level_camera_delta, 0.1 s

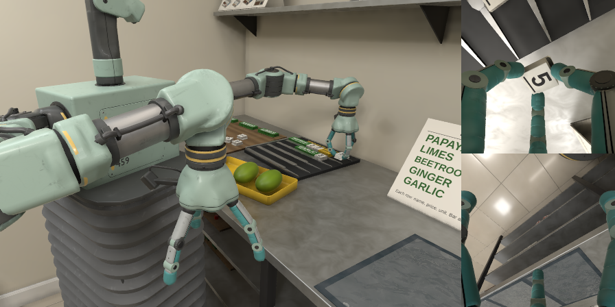R -37 334 446, 0 100 0, 63 0 77, 142, tips 0 -82 147, 71 41 147, -71 41 147. L 417 446 1161, 0 100 0, 85 0 53, 37, tips 0 25 146, 23 -13 146, -24 -14 146. Base. Camera 523, 0 36 93, 100 0 0

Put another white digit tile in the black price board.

R500500500500500500500 L500509501500500500485t500494498i489504496m512505496 B500500500
